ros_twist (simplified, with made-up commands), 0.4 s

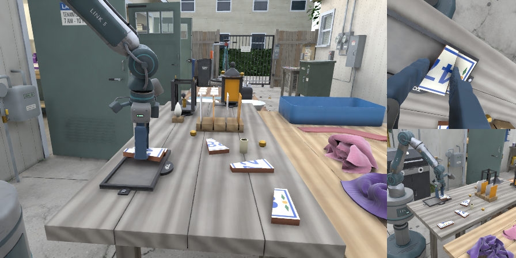R 399 283 42, -8 16 -98, -15 97 17, 48. Base. Camera 586 -411 310, -5 96 -29, 100 5 0

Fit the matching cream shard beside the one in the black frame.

twist: {linear: {x: 0.004, y: 0.014, z: -0.023}, angular: {x: 0.00, y: 0.00, z: 0.00}}
gripper: {position: 0.038}
cmd_vel: {linear: {x: 0.000, y: 0.000}, angular: {z: 0.000}}
